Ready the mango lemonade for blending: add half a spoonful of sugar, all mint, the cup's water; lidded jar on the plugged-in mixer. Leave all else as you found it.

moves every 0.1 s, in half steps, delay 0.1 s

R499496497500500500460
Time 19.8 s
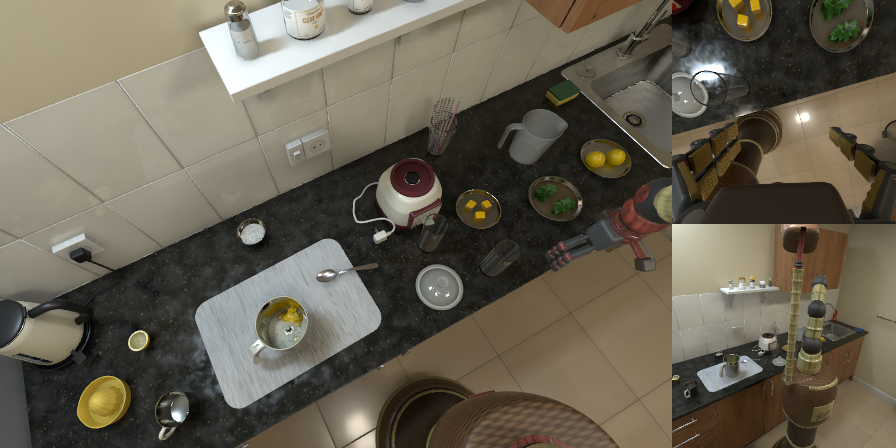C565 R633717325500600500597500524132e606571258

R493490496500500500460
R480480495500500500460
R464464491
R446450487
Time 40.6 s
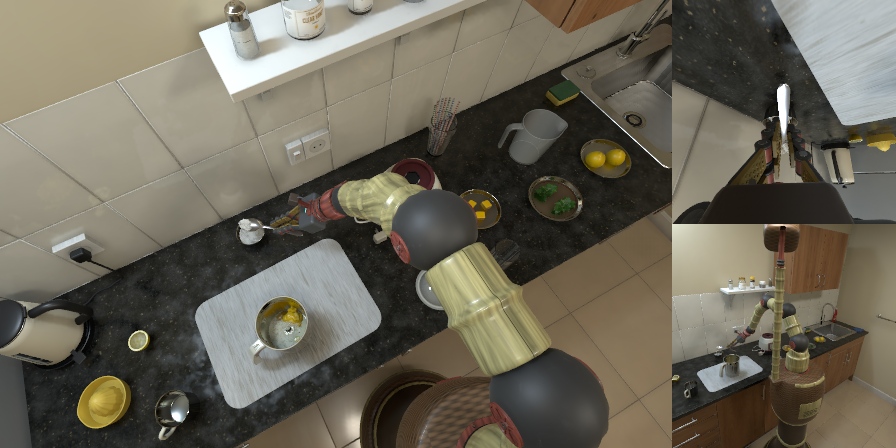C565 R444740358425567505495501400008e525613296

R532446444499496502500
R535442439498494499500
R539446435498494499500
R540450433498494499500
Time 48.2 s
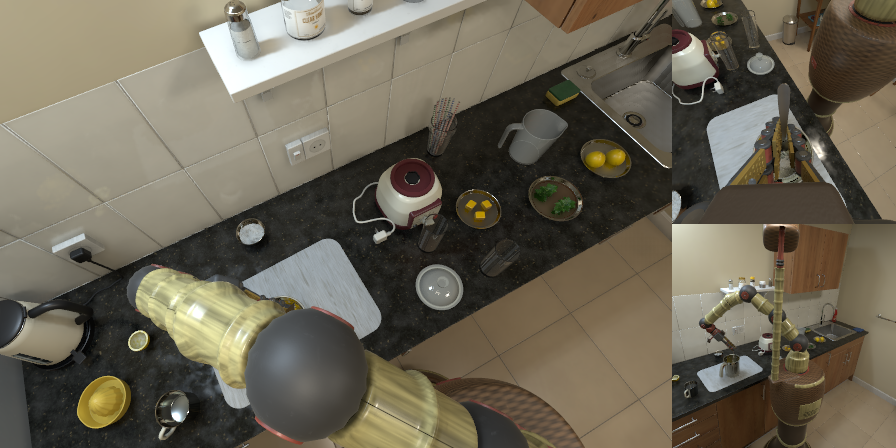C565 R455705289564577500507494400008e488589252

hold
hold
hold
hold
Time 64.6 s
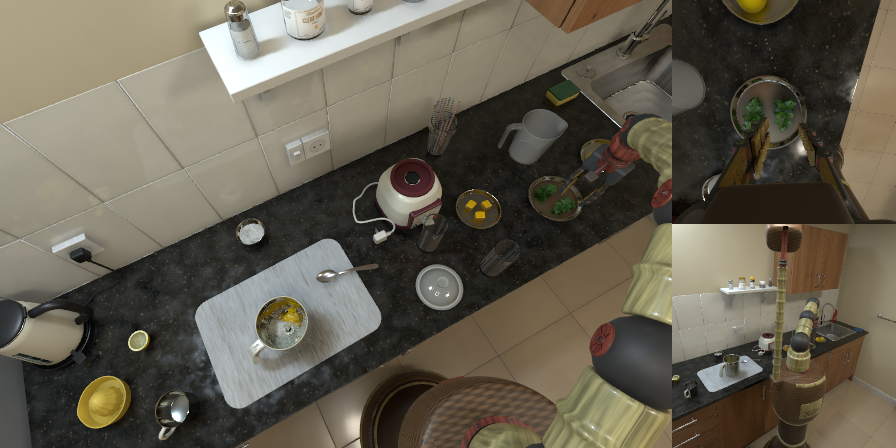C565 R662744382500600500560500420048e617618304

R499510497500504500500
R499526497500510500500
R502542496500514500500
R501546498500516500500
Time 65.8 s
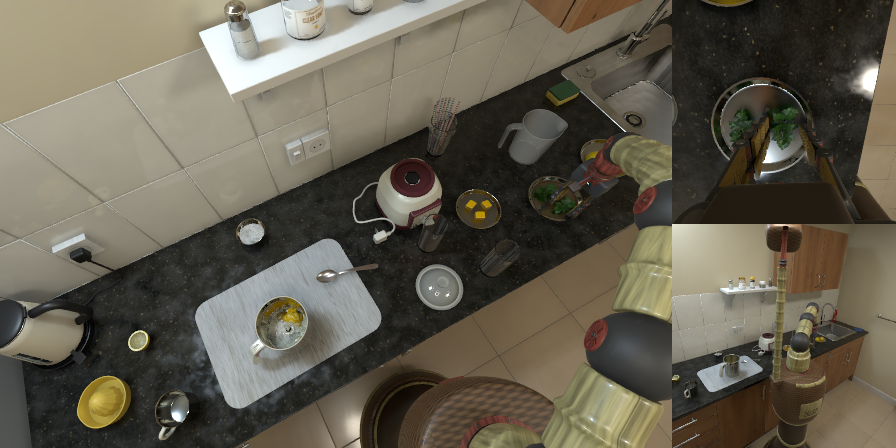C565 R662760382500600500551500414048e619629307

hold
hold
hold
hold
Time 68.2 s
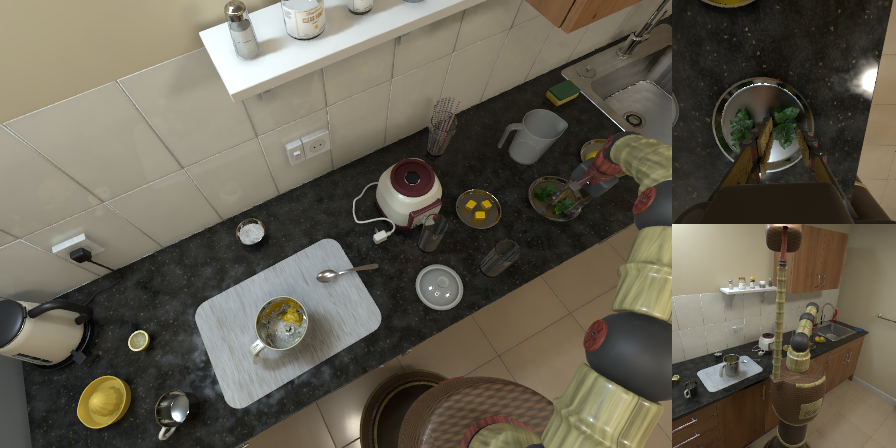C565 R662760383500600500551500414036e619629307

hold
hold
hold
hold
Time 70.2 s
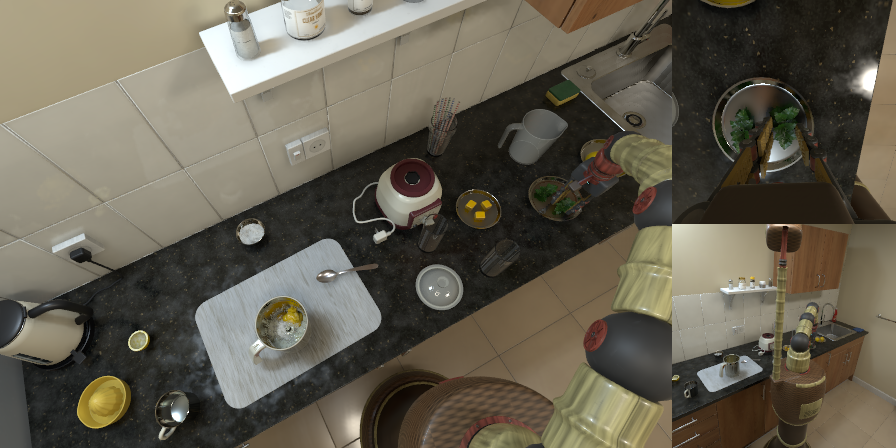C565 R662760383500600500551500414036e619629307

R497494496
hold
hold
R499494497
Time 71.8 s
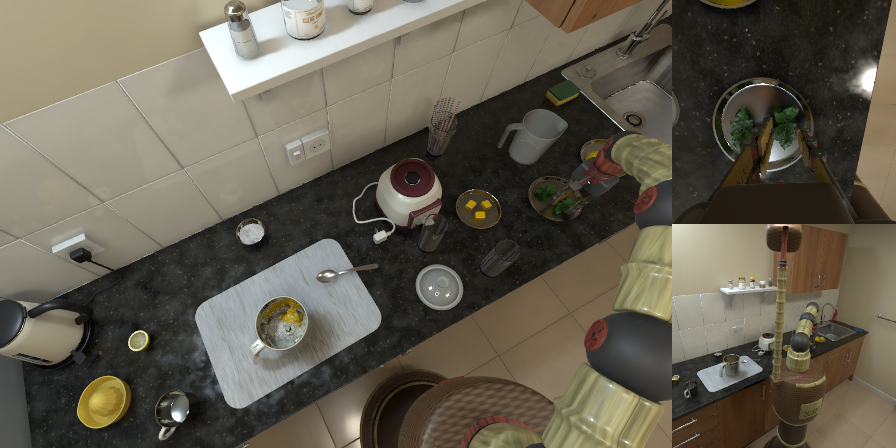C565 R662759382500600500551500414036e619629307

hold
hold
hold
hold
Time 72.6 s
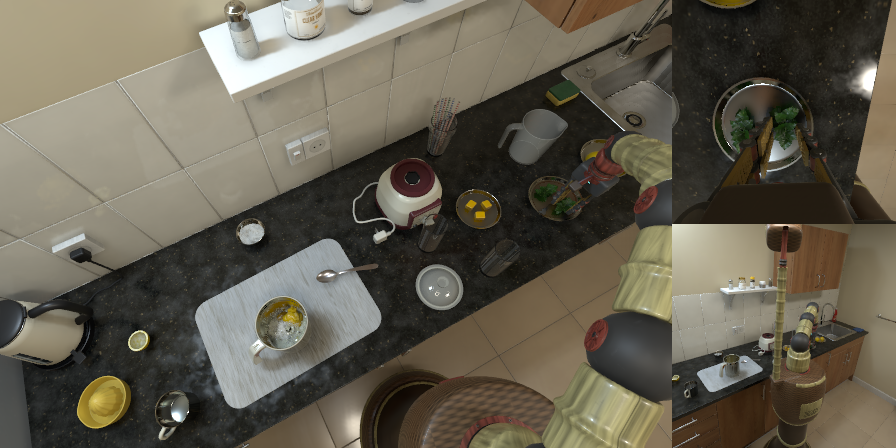C565 R662759382500600500551500414036e619629307

hold
hold
hold
hold
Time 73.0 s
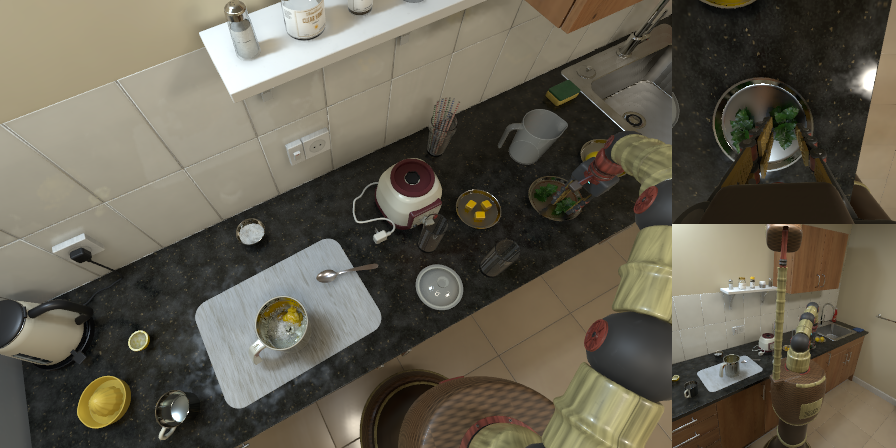C565 R662759382500600500551500414036e619629307

hold
hold
hold
hold
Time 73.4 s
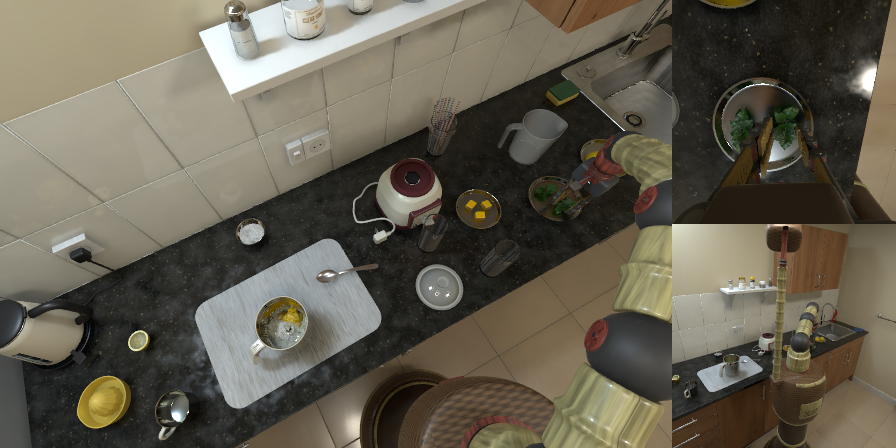C565 R662759382500600500551500414036e619629307

hold
hold
hold
hold
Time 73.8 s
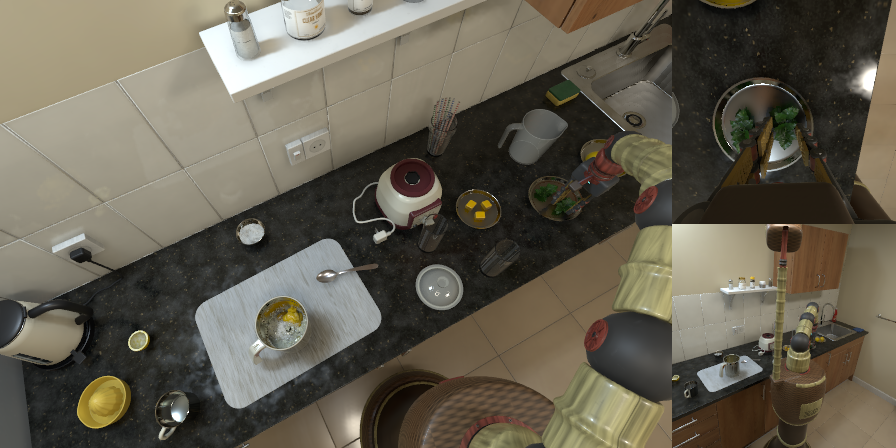C565 R662759382500600500551500414036e619629307

hold
hold
hold
hold
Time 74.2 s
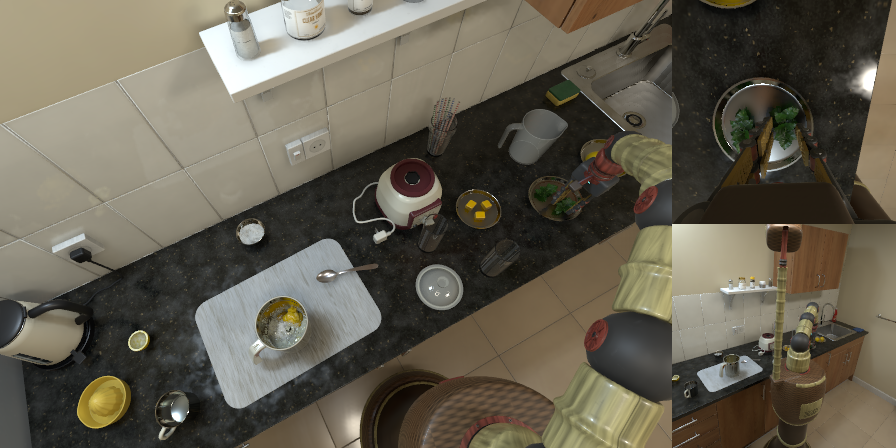C565 R662759382500600500551500414036e619629307

hold
hold
R497496496500500500496
hold
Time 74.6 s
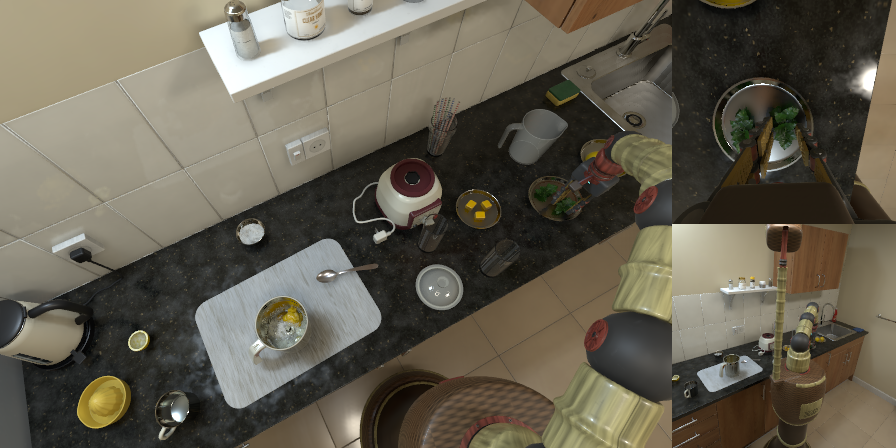C565 R662759382500600500551500414036e619629307

R499494497
hold
hold
hold
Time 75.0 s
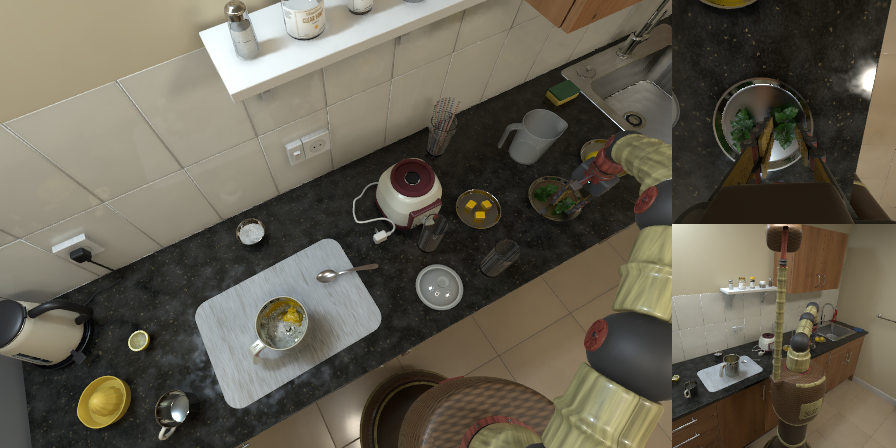C565 R662759382500600500551500414034e619629307

hold
hold
hold
hold
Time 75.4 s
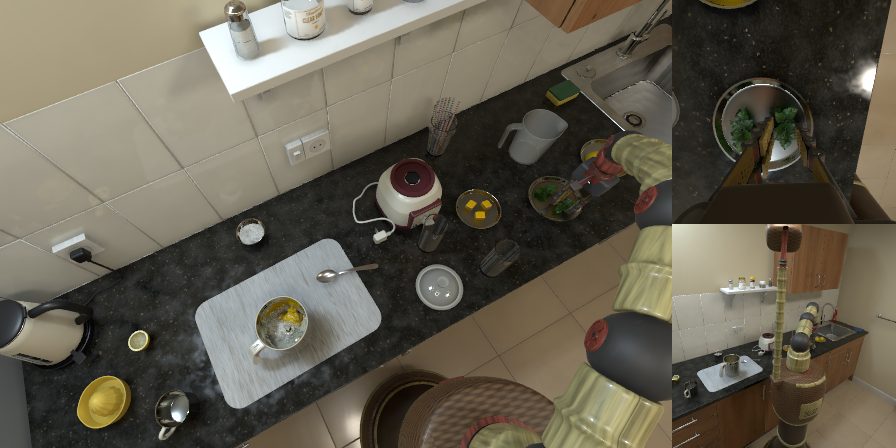C565 R662759382500600500551500414032e619629307

hold
hold
hold
hold
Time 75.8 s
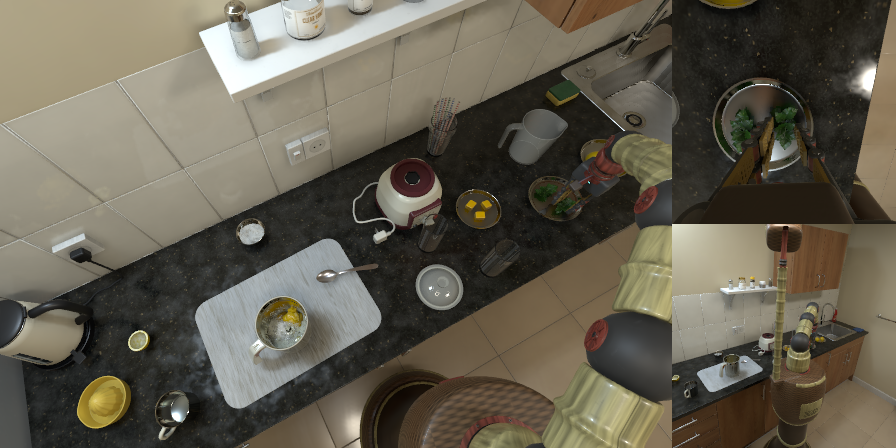C565 R662759382500600500551500414032e619629307

hold
hold
hold
hold
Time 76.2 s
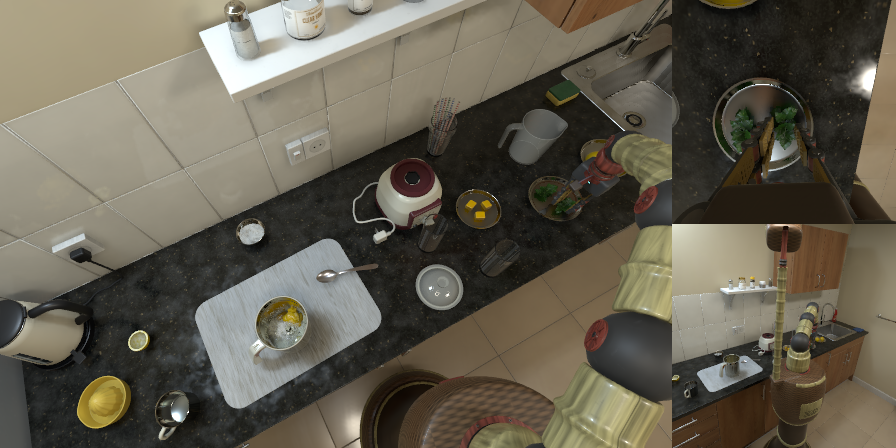C565 R662759382500600500551500414032e619629307

hold
hold
hold
R496480496
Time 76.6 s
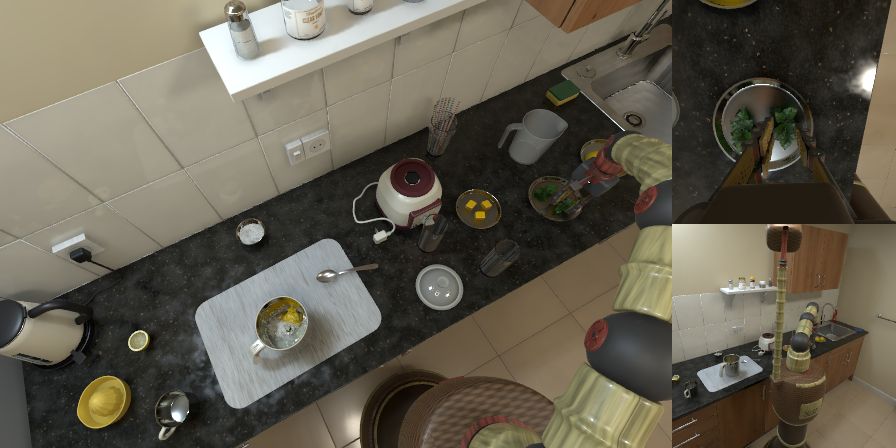C565 R662759382500600500551500414032e619629307

R494462495502498501500
R493436492502494501500
R492418489500492500500
R489398490500492500500
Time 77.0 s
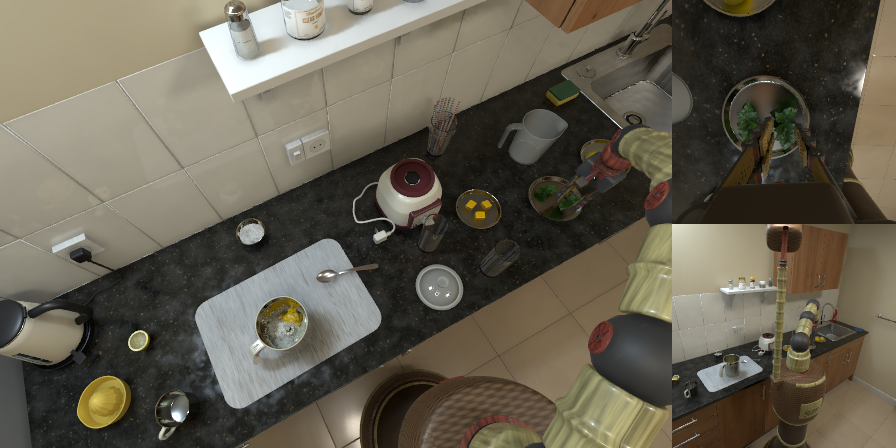C565 R661747382500600501554501416032e617619304

R486392488498490499500
R478392485498488499500
R468398480499486502500
R453406474499484502500
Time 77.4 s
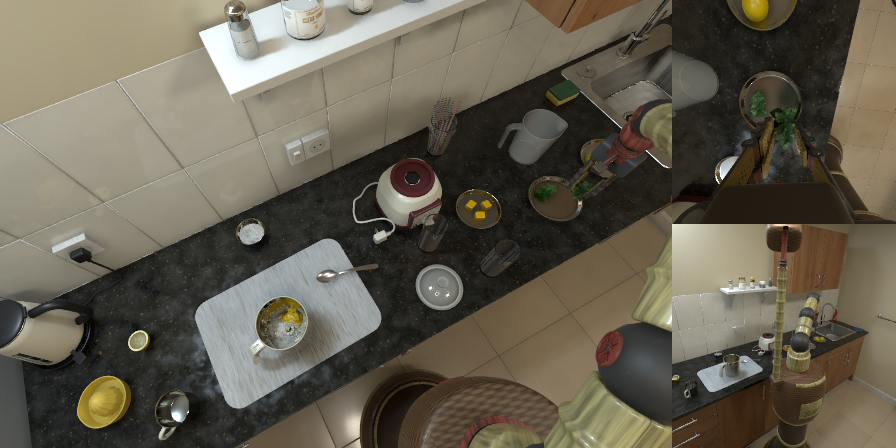C565 R658727379500600501560500420032e614607299

R436418466497482501500
R419438460498480499500
R408458456500480500500
R402476454499480502500
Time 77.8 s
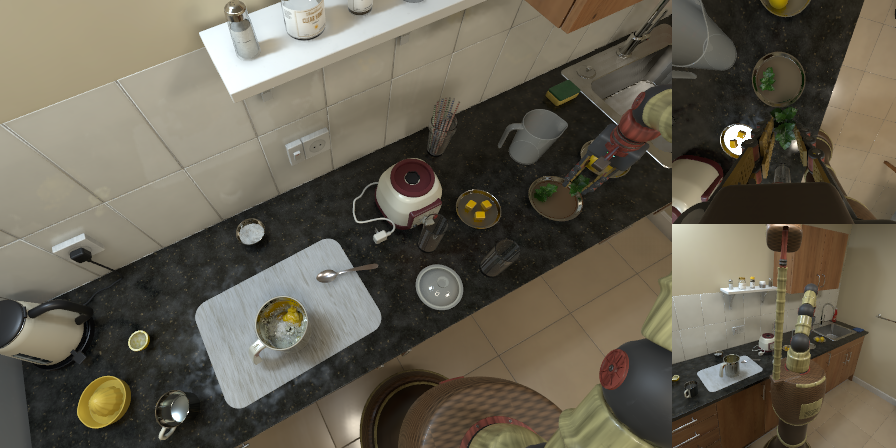C565 R643712372501600501571500429032e604590291

R402490454499480502500
R401496456499480502500
R400498455497480501500
R400496455497480501500
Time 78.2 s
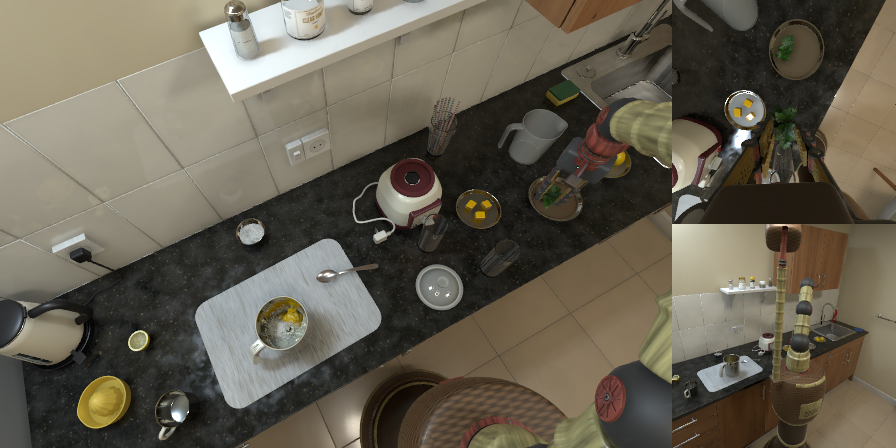C565 R619710362501600501582500442032e590577282

R400498455499480502500
R401496456499480502500
R401496453499480502500
R400496455499480502500
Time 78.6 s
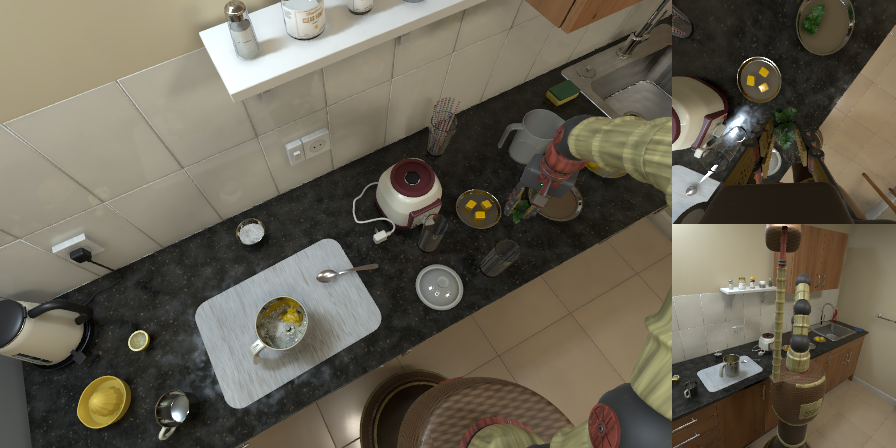C565 R600710353501600500589500454032e582572277

R401498456499480502500
R401498456499480502500
R401498456499480502500
R401498453499480502500
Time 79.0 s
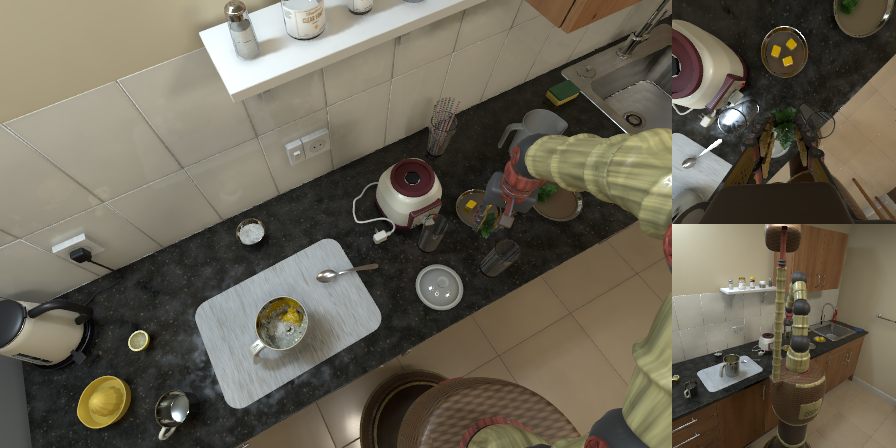C565 R578711344501600500595499468032e572567270

R401496456499480502500
R401496456499480502500
R401498456499480502500
R403498456501480503500
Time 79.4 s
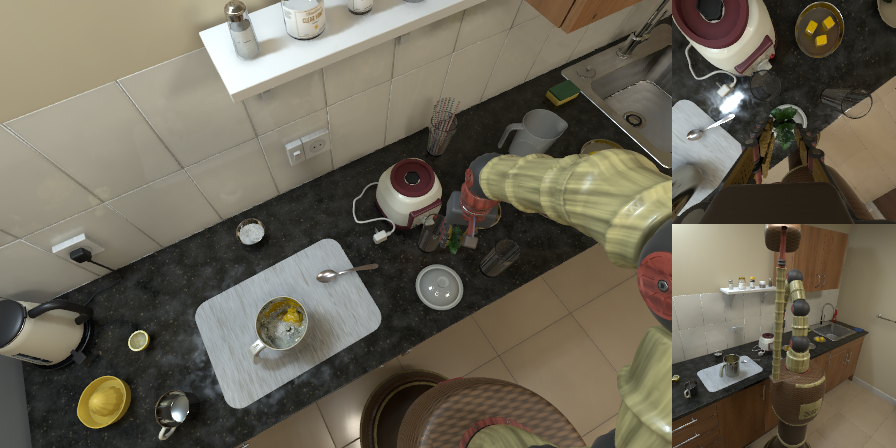C565 R553711333501600500599499485032e561563263

R403498456501480503500
R403496456499480502500
R403498456499480502500
R402498458499480502500
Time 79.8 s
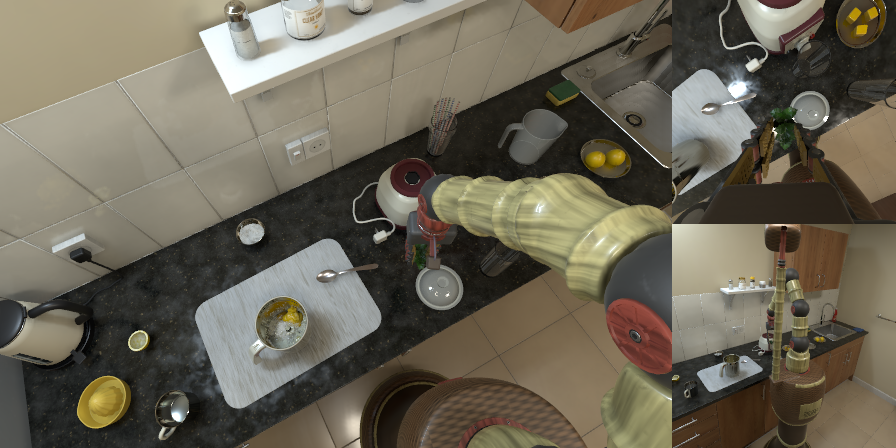C565 R531711324501600501600499500032e552562257

R403498456499480502500
R405496457498480504500
R405498457498480504500
R405498457499480502500
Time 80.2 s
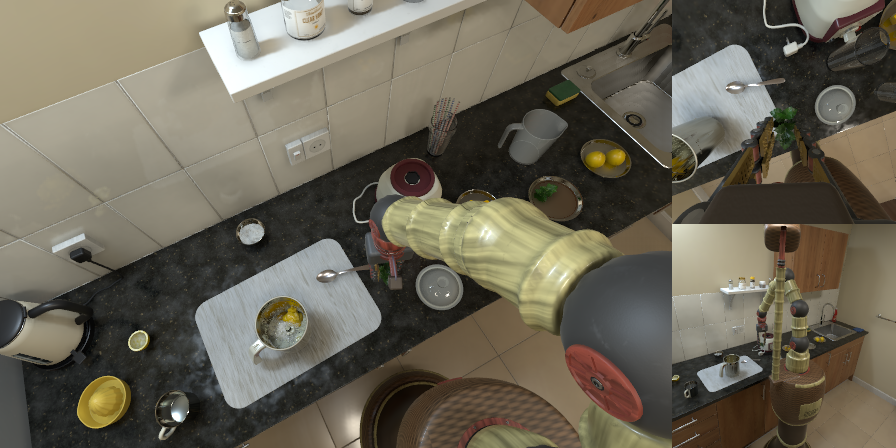C565 R510711314501600500599499516032e544562254

R402498458499480502500
R402496458498480504500
R403498456498480504500
R405498457499480502500
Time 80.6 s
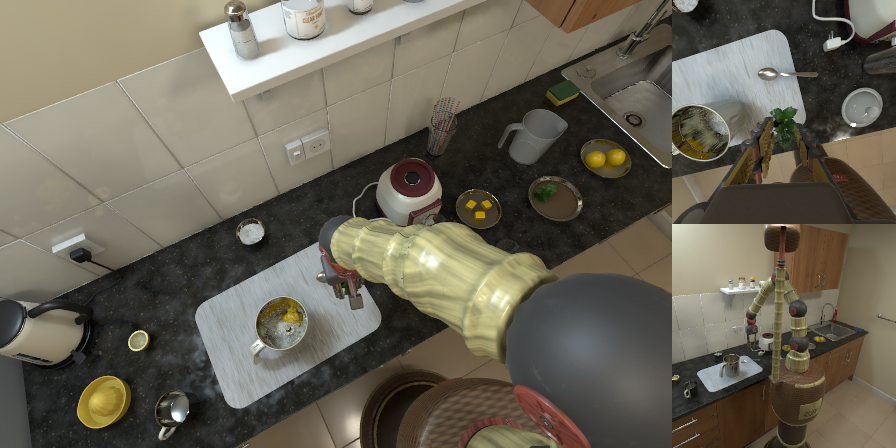C565 R491711306501600500596499529032e537563252

R403498456499480502500
R402498458501482503500
R404502459499484502500
R412508461498488504500
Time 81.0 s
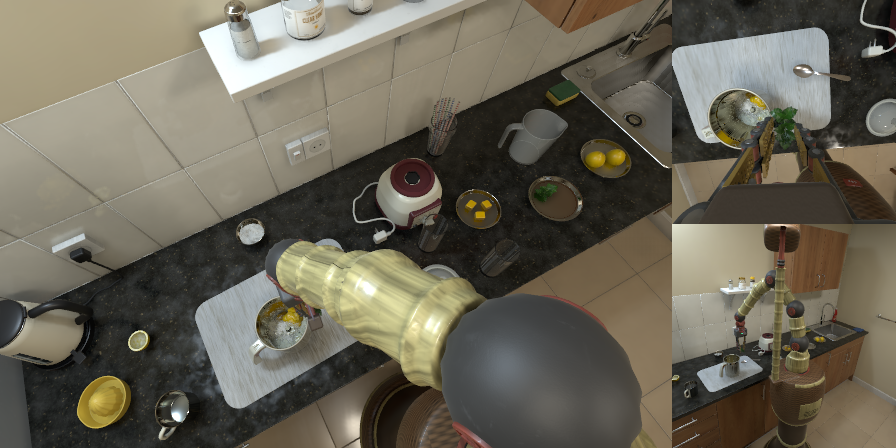C565 R469712296501600501591499542032e526566249

R421512465498494504500
R443510476
R463506484
R484502492
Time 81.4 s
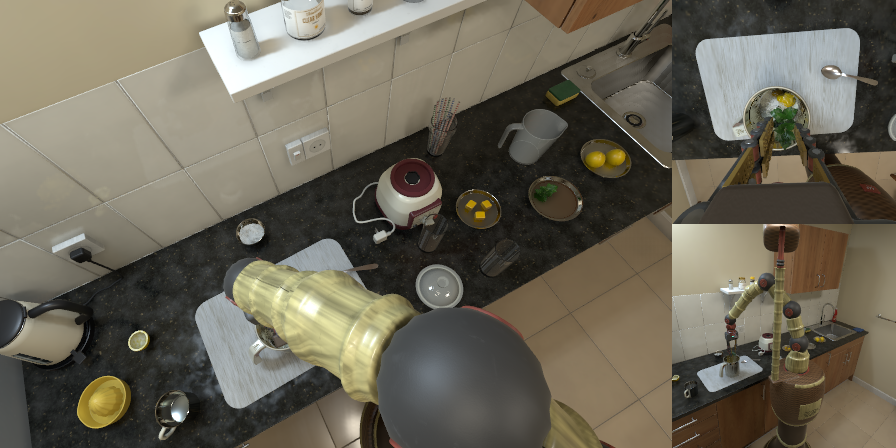C565 R454714290501600500589499546032e516570248

hold
R503496499
hold
hold
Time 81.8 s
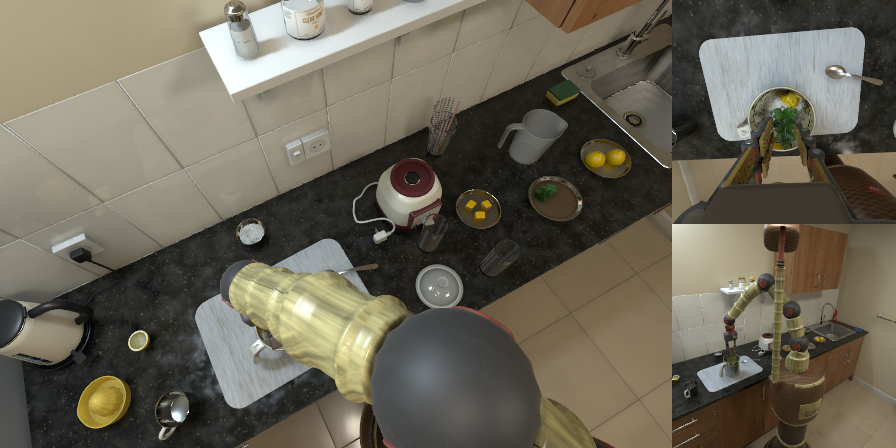C565 R453715289500600500589500546032e515571248

hold
R503496499
R505496498
hold
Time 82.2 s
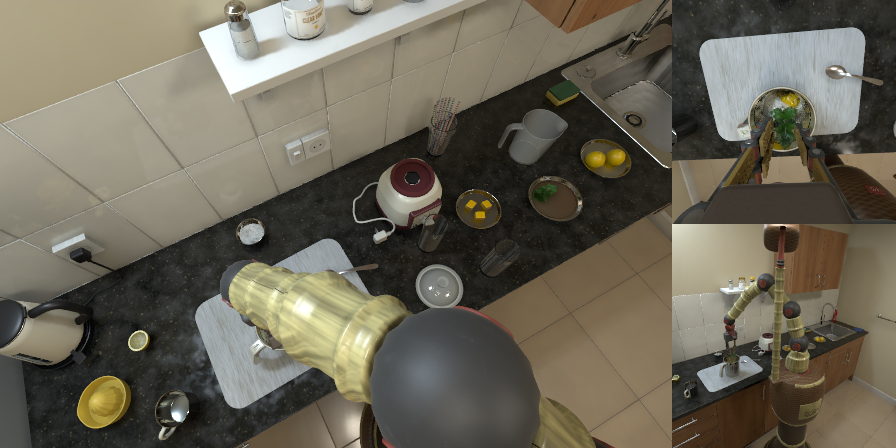C565 R453715289500600500589500546032e515571248

hold
R503496499
hold
hold
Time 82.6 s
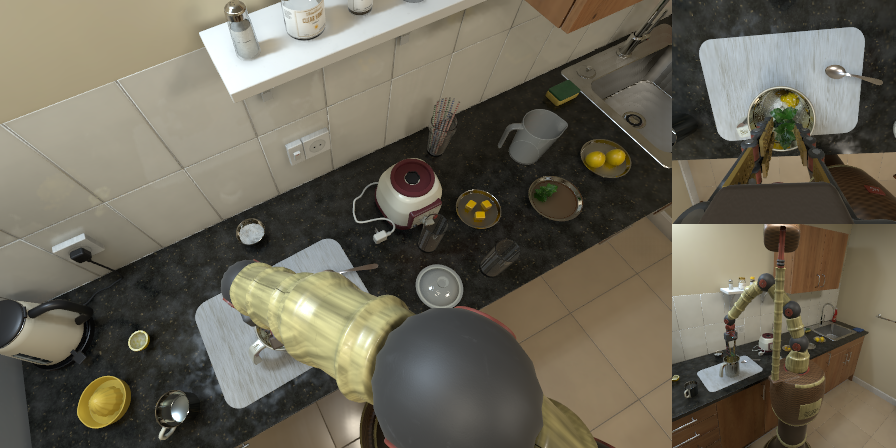C565 R453715289500600500589500546032e515571248

hold
hold
hold
hold
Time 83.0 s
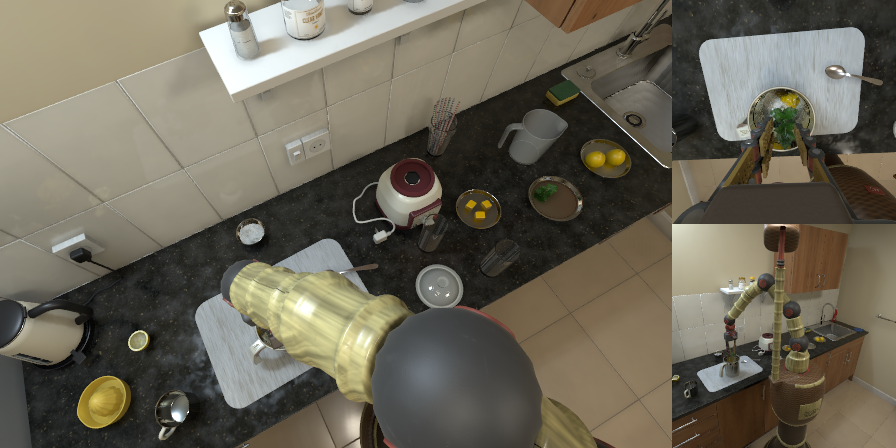C565 R453715289500600500589500546032e515571248

R503498499
R503508499
R503520499
R501534498
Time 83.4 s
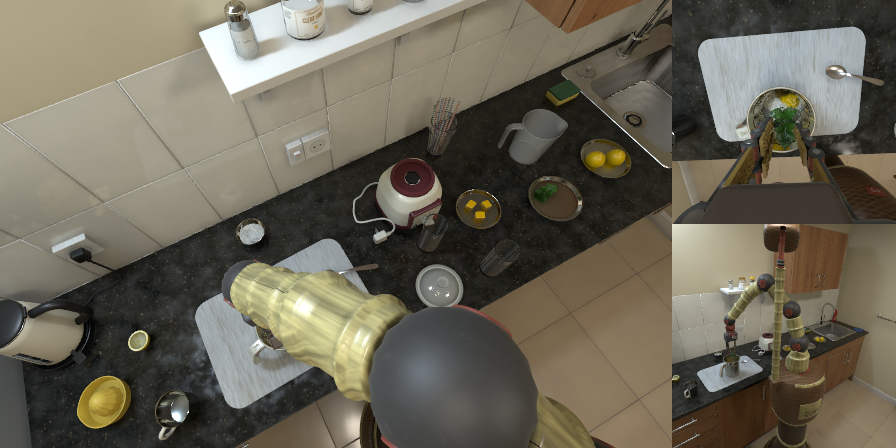C565 R453717289500600500589500546032e515571248

R501544498
R502550496
R504550497
R501550498
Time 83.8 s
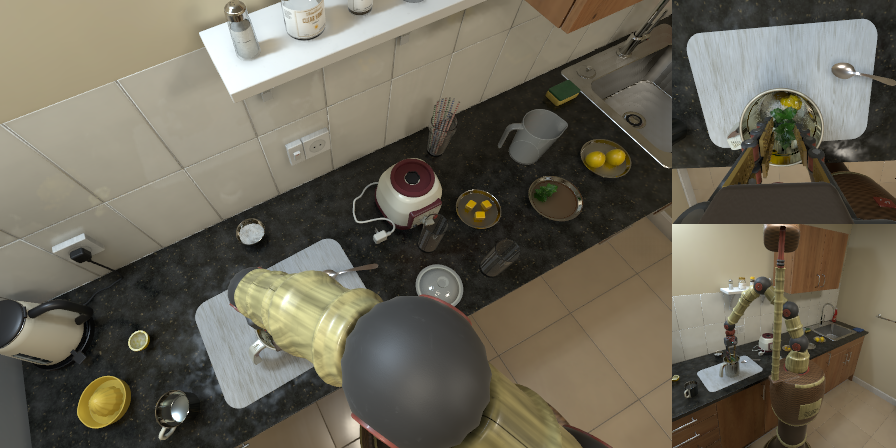C565 R452729289500600500589500546032e508578252

R501548498
R503536499
R503524499502500501514
hold
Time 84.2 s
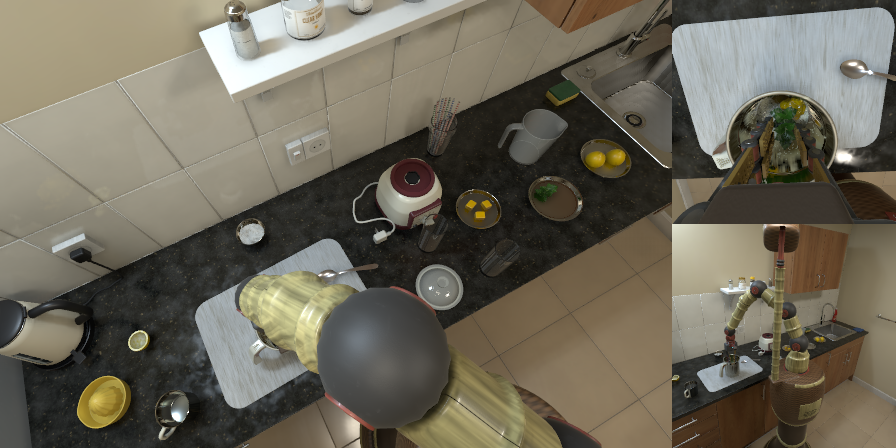C565 R452737289500600500589500546032e505582255

R504500497
hold
hold
hold
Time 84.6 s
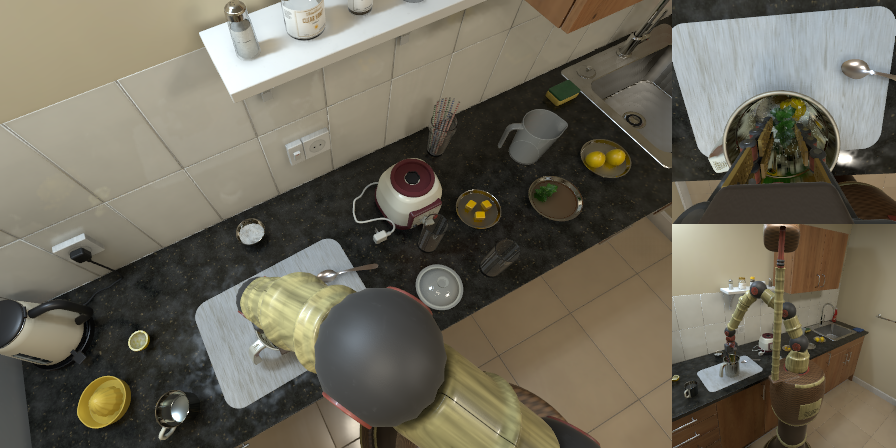C565 R452738289500600500589500546038e504583255

hold
hold
hold
hold
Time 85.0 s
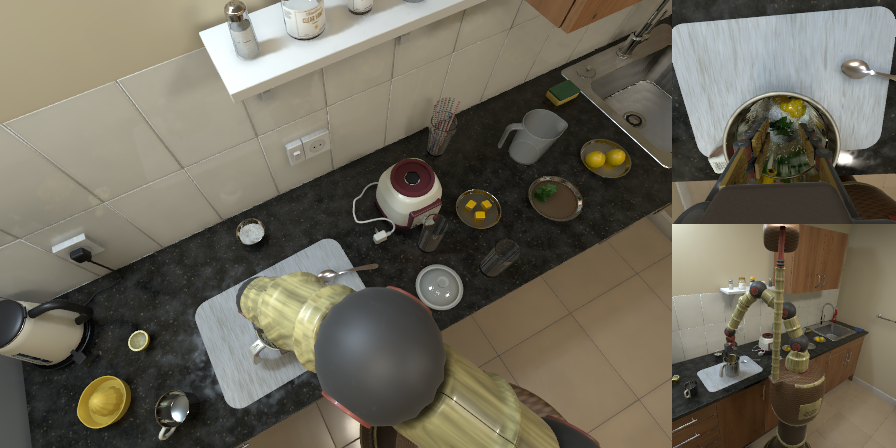C565 R452738289500600500589500546047e504583255

hold
hold
R504496497
hold
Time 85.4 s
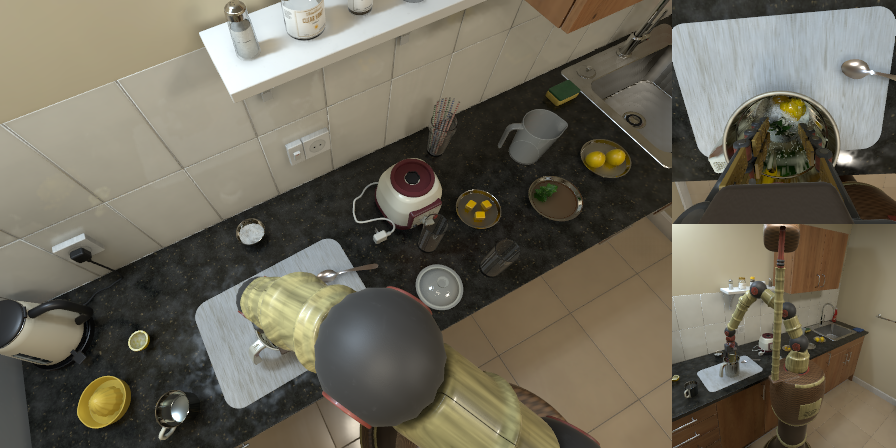C565 R452738289500600500589500546046e504583255

hold
hold
hold
hold
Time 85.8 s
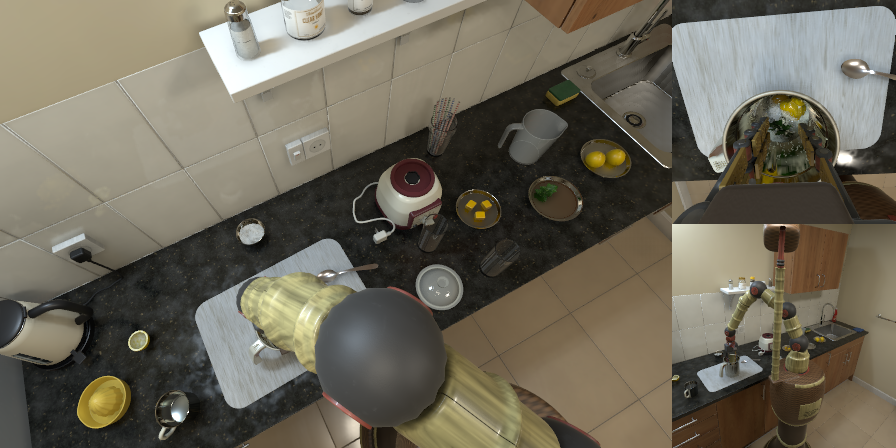C565 R452738289500600500589500546046e504583255

hold
R503482499
R503464499
R504438497
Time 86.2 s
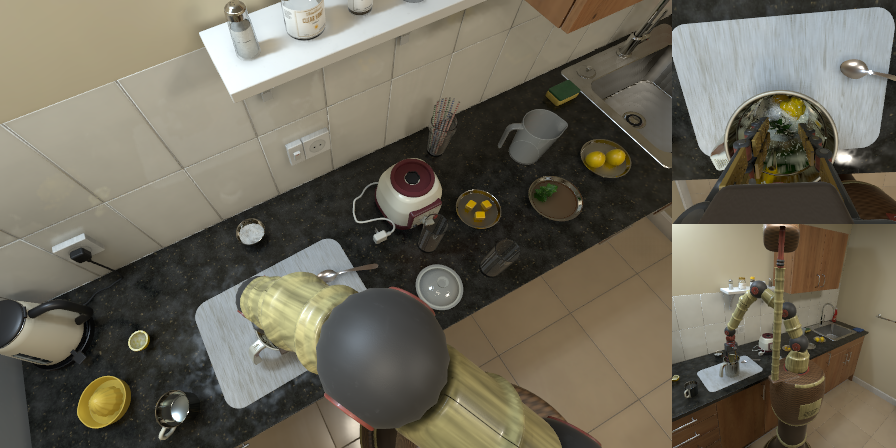C565 R452736289500600500589500546047e505582255

R504418497
R506400501500496500500
R517398506498490499500
R543416521498484499500
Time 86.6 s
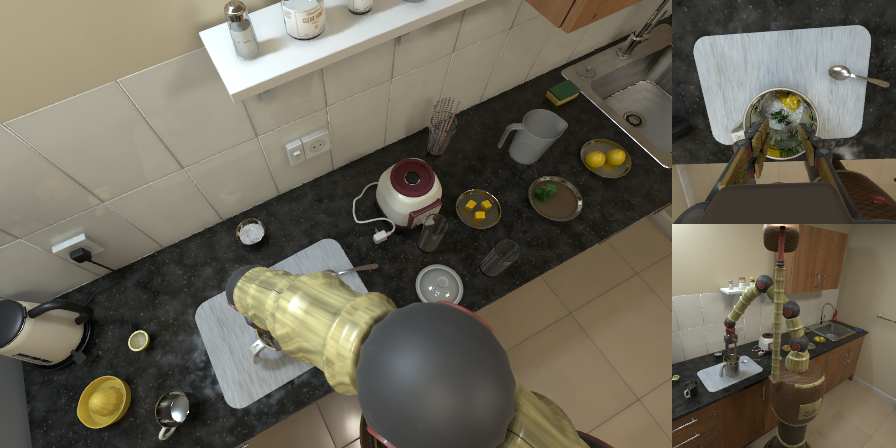C565 R454715290500600500587500549047e516571248

R570440535500478500500
R588466544500476500500
R594486549501476498500
R597498548501474498500
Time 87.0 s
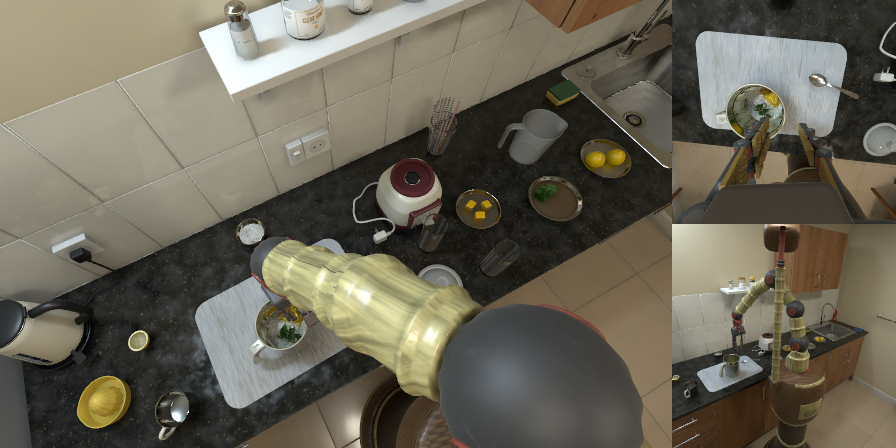C565 R468707297499600500579501561046e526565248

R595498547501474498500
R597498548501474498500
R599498549501474498500
R599498549501474498500
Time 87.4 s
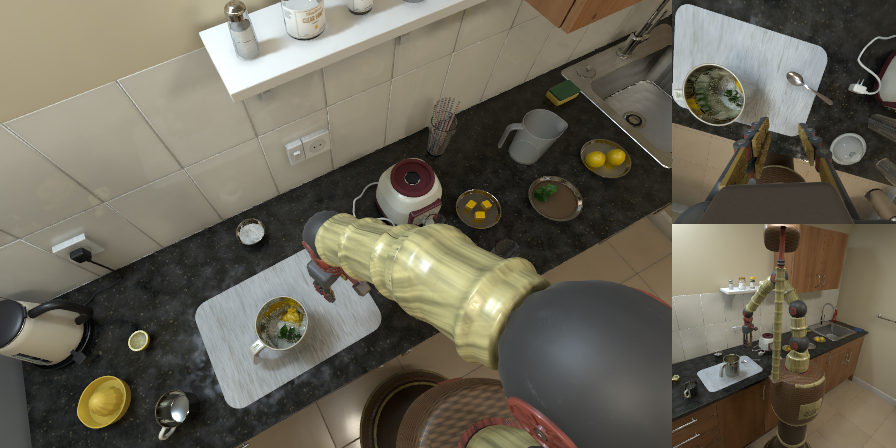C565 R491707310499600500564501577047e537563251

R597498548501474498500
R597500548501474498500
R599498549501474498500
R599498549501476498500
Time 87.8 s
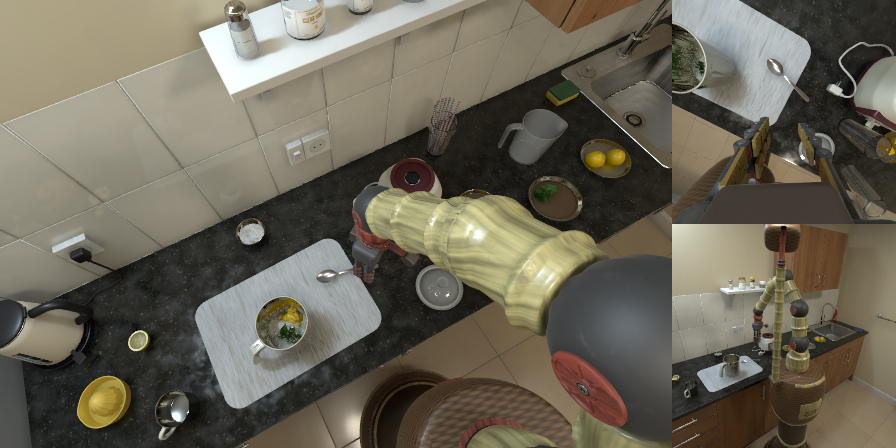C565 R512707321499600499547501588047e546563255

R599498549503476499500
R597500548503474499500
R597500548501474498500
R598498551502474496500
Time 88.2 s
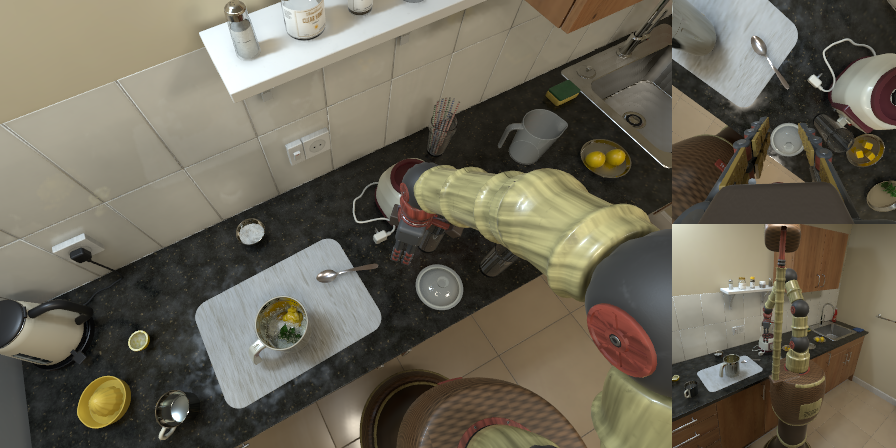C565 R530707330499600500532501595047e552563259

R598498551502474496500
R599498549501474498500
R598498551503474499500
R598498551503474499500
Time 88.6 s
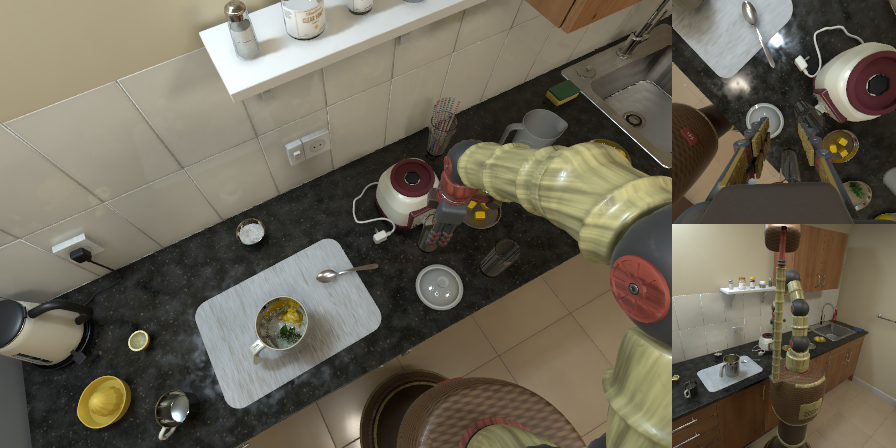C565 R553707343499600500511500599047e561566266

R597500548501474498500
R599498549501476498500
R599498549501476498500
R597500548501474498500
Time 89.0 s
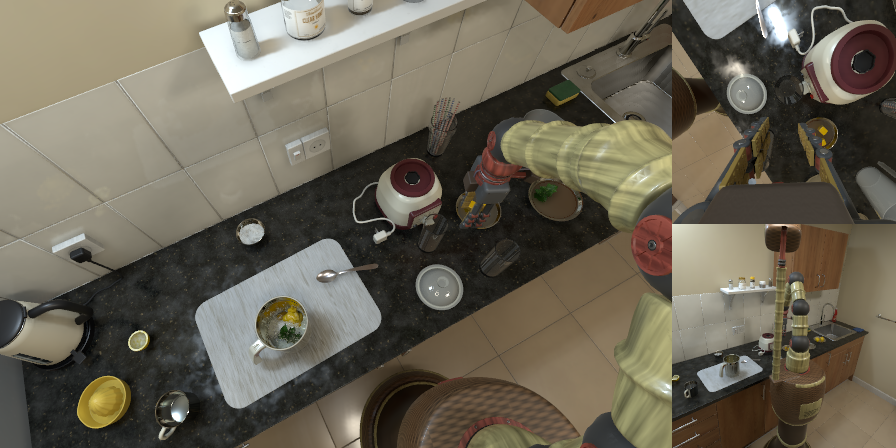C565 R572707353499600500494500600047e568569272

R596500550501474498500
R596498550503474499500
R594498549503474499500
R595498547502474496500
